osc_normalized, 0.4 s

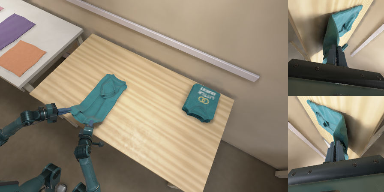R 564 -83 899, 73 46 -51, -57 -1 -82, 4. L 562 84 904, 73 -48 -49, 56 1 83, 4. Base. Camera 432 -480 1844, 42 20 -89, 48 -88 3

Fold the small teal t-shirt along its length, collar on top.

[0.190, -0.004, 0.213, -0.019, 0.129, -0.021, 1.00, 0.190, 0.015, 0.208, 0.025, 0.131, 0.022, 1.00, 0.000, 0.000, 0.000]
